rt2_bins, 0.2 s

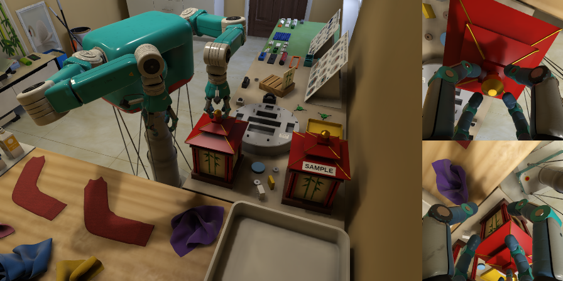R 417 -283 342, 0 0 -100, -31 95 0, 52, tips 0 -33 123, 33 0 123, 0 33 123, -33 0 123. L 468 -69 294, 0 0 -100, -13 -99 0, 42, tips 0 28 124, 28 0 123, 0 -28 123, -28 0 123. Base. Camera 967 -697 872, -49 57 -66, 78 63 -2

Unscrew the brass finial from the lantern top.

0 128 128 128 128 128 128 148 128 128 128 128 128 128 128 128 128 128 128 128 128 128 128 129 127 38 169 128 128 128 128 128 128 128 128 128 128 128 128 128 128 128
